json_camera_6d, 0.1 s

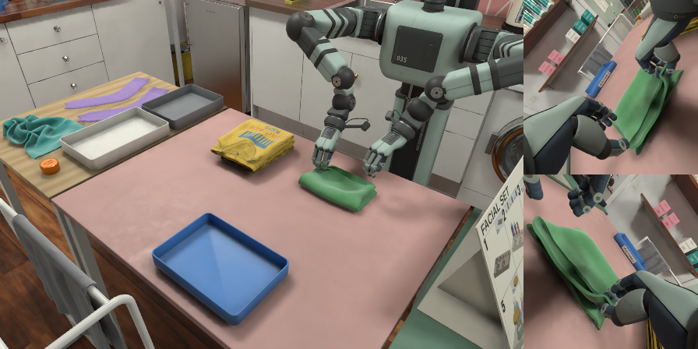R 192 -26 1222, -8 87 49, -54 38 -75, 3, tips 13 34 102, 17 50 105, 4 50 105, -11 46 102. L 313 -14 1124, -15 85 51, 82 -18 54, 33, tips 12 -17 104, 18 -62 105, 3 -62 105, -11 -63 102. Base. Camera 1534, 0 -81 -59
{"right": {"position": [0.192, -0.026, 1.222], "rotation": [0.838, 0.328, -0.436, -0.539, 0.376, -0.754], "gripper": 0.003, "thumb": [0.013, 0.034, 0.102], "index": [0.017, 0.050, 0.105], "middle": [0.004, 0.050, 0.105], "ring": [-0.011, 0.046, 0.102]}, "left": {"position": [0.313, -0.014, 1.124], "rotation": [-0.552, -0.500, 0.668, 0.820, -0.179, 0.544], "gripper": 0.033, "thumb": [0.012, -0.017, 0.104], "index": [0.018, -0.062, 0.105], "middle": [0.003, -0.062, 0.105], "ring": [-0.011, -0.063, 0.102]}, "base": [0.000, 0.000, 0.000]}

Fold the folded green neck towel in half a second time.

{"right": {"position": [0.189, -0.031, 1.216], "rotation": [0.838, 0.326, -0.437, -0.535, 0.332, -0.777], "gripper": 0.000, "thumb": [0.013, 0.042, 0.099], "index": [0.017, 0.043, 0.103], "middle": [0.004, 0.046, 0.103], "ring": [-0.011, 0.046, 0.102]}, "left": {"position": [0.313, -0.014, 1.124], "rotation": [-0.552, -0.500, 0.668, 0.820, -0.180, 0.544], "gripper": 0.033, "thumb": [0.012, -0.017, 0.104], "index": [0.018, -0.062, 0.105], "middle": [0.003, -0.062, 0.105], "ring": [-0.011, -0.063, 0.102]}, "base": [0.000, 0.000, 0.000]}
